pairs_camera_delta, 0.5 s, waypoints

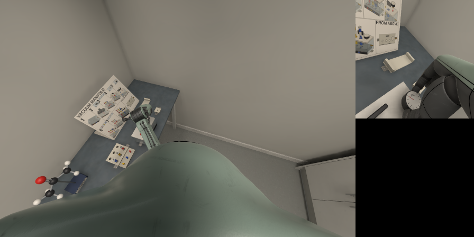R -233 -9 883, -1 49 87, -6 -87 49, 22, tips 19 26 148, 20 82 150, 8 54 76, -13 50 68. Base. Camera 1749, 0 -52 -85

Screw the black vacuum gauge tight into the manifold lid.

position x=+2 y=+0 z=+0 rotation rx=-0.2 ry=+23.2 rz=+37.4 grip=-15 thumb thumb_x=+1 thumb_y=+14 thumb_z=-3 index index_x=+2 index_y=-15 index_z=-4 middle middle_x=+0 middle_y=+0 middle_z=+0 ring ring_x=+0 ring_y=+0 ring_z=+0 | base forward=+0 left=+0 turn_left=+0.0
